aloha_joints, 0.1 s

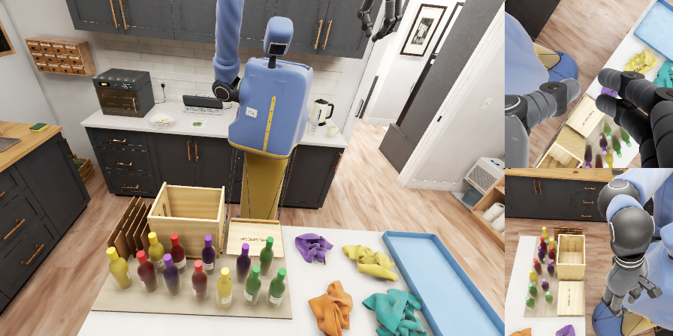R joints 161 -7 -104 75 41 89 -116, 279 391 961, -27 14 -95, 62 78 -6, 17, tips 0 -21 177, 15 18 178, -15 18 178. Torso joints 854. Base. Camera 1250 305 1016, -77 -22 -59, -34 94 9
[2.811, -0.114, -1.819, 1.316, 0.715, 1.557, -2.019, 0.11, 0.000, -0.021, 0.177, 0.015, 0.018, 0.178, -0.015, 0.018, 0.178, 0.854, 0.000, 0.000, 0.000]

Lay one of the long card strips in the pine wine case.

[2.765, -0.067, -1.802, 1.346, 0.612, 1.505, -1.884, 0.11, 0.000, -0.021, 0.177, 0.015, 0.019, 0.178, -0.015, 0.019, 0.178, 0.854, 0.000, 0.000, 0.000]
